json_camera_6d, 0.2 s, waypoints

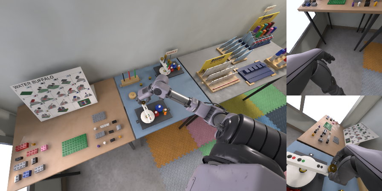R 4 47 823, 1 50 87, -99 12 -6, 21, tips 14 29 124, 22 66 125, 5 65 124, -11 40 63, -27 38 57. L -107 701 524, 54 40 74, 78 9 -61, 96, tips 15 12 123, 26 -105 124, 5 -106 125, -16 -106 122, -40 -102 103. Base. Head -53 60. Camera 856, 0 -50 -87
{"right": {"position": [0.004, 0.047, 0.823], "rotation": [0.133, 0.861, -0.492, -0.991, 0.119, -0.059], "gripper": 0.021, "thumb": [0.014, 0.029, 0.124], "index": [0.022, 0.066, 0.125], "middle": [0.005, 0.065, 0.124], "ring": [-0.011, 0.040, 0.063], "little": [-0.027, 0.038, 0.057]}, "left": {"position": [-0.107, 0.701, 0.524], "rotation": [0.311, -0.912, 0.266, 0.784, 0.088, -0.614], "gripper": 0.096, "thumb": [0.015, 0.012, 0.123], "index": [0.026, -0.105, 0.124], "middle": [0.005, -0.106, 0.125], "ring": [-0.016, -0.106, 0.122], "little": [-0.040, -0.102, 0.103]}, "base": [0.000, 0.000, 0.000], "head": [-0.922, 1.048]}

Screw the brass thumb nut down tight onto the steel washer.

{"right": {"position": [0.003, 0.046, 0.823], "rotation": [-0.356, 0.811, -0.464, -0.934, -0.309, 0.177], "gripper": 0.006, "thumb": [0.016, 0.045, 0.120], "index": [0.021, 0.056, 0.123], "middle": [0.005, 0.059, 0.122], "ring": [-0.011, 0.040, 0.060], "little": [-0.027, 0.038, 0.055]}, "left": {"position": [-0.108, 0.701, 0.523], "rotation": [0.311, -0.912, 0.266, 0.784, 0.089, -0.614], "gripper": 0.096, "thumb": [0.015, 0.012, 0.123], "index": [0.026, -0.105, 0.124], "middle": [0.005, -0.106, 0.125], "ring": [-0.016, -0.106, 0.122], "little": [-0.040, -0.102, 0.103]}, "base": [0.000, 0.000, 0.000], "head": [-0.922, 1.048]}
